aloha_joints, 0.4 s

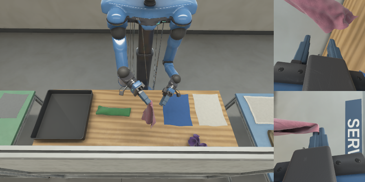R joints -9 33 124 31 -86 -102, 625 -16 538, 73 63 -26, 20 17 97, 2. L joints 2 -13 133 40 -54 -103, 513 113 306, 83 -49 -25, -39 -21 -89, 42. Torso joints 786. Base. Camera 1026 -81 1278, -54 0 -84, -1 100 1
[0.031, -0.234, 2.316, 0.700, -0.936, -1.796, 0.45, -0.151, 0.584, 2.164, 0.545, -1.499, -1.779, 0.02, 0.786, 0.000, 0.000, 0.000]

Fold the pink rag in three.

[-0.094, -0.248, 2.379, 0.408, -0.947, -1.324, 0.45, -0.203, 0.584, 2.166, 0.467, -1.486, -1.750, 0.00, 0.786, 0.000, 0.000, 0.000]
